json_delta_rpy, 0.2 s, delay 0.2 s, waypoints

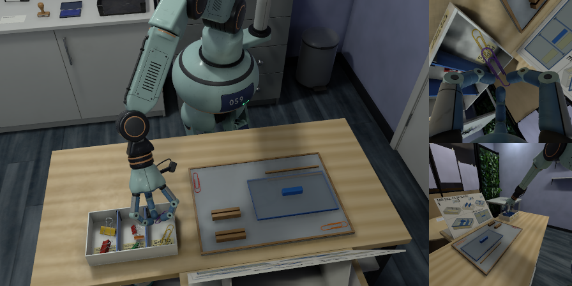R 470 -522 98, 56 -12 -82, 80 -16 58, 22, tips 0 -18 131, 18 9 132, -16 9 132. Base. Camera 1047 -711 982, -59 37 -72, 54 84 -1

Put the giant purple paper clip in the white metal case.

{"arm": {"position": {"x": -0.1, "y": 0.5, "z": -8.2}, "rotation": {"roll": 0.2, "pitch": 0.1, "yaw": -1.0}, "grip": 0.05, "thumb": {"thumb_x": 0.0, "thumb_y": 1.8, "thumb_z": -1.4}, "index": {"index_x": -8.0, "index_y": -3.0, "index_z": -4.9}, "middle": {"middle_x": 4.0, "middle_y": -0.2, "middle_z": -1.6}}, "base": {"forward": 0.3, "left": 0.1, "turn_left": 0.0}}
